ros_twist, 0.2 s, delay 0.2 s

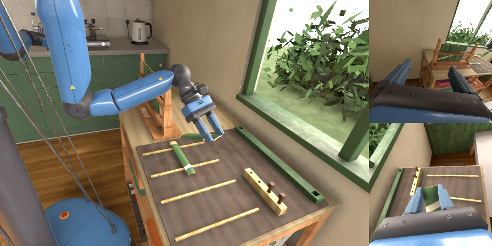R 226 -594 219, -21 -72 -66, -91 39 -13, 38. L 527 418 294, 54 -83 -14, -84 -55 0, 94. Base. Camera -319 -737 589, 78 35 -52, 45 -89 7

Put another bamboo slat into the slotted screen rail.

right_twist: {linear: {x: 0.171, y: 0.100, z: 0.123}, angular: {x: -0.56, y: -0.05, z: 0.34}}
right_gripper: {position: 0.000}
left_twist: {linear: {x: 0.000, y: 0.000, z: 0.000}, angular: {x: 0.00, y: 0.00, z: 0.00}}
left_gripper: {position: 0.094}
cmd_vel: {linear: {x: 0.000, y: 0.000}, angular: {z: 0.00}}
